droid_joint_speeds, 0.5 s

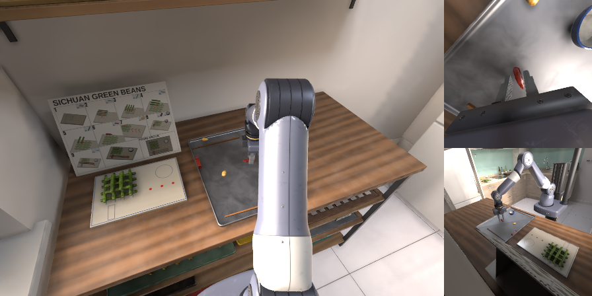R joints 18 51 71 -1 58 -91, 564 -170 23, -1 -1 -100, -95 30 1, 26. Torso joints 505. Base. Camera 20 128 674, 68 -21 -70, -30 -95 0

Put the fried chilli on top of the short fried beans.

[0.00, 0.01, 0.00, 0.00, -0.01, 0.00, 0.82, 0.000, 0.000, 0.000, 0.000]
